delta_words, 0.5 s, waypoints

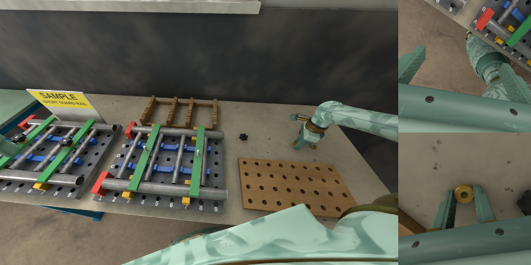R 474 534 364, 0 100 1, 44 -1 90, 27. L -393 198 109, 1 100 0, 97 -1 26, 110. Base. Head -15 51. Camera 525, 0 77 63, 100 0 0

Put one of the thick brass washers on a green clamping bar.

R left 44 up 58 near 6 close 27 B500500500
